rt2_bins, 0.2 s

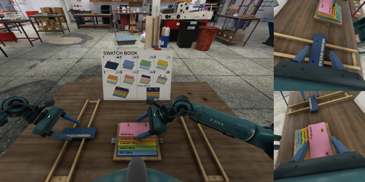R 374 -10 53, 0 72 -70, 100 0 0, 78. L 368 282 47, -1 -71 -70, -100 0 1, 70. Base. Head 0 39. Camera 115 0 478, 77 0 -64, 0 -100 0

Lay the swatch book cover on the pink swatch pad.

0 128 127 139 128 128 128 75 129 129 122 128 128 128 93 128 128 128 128 128
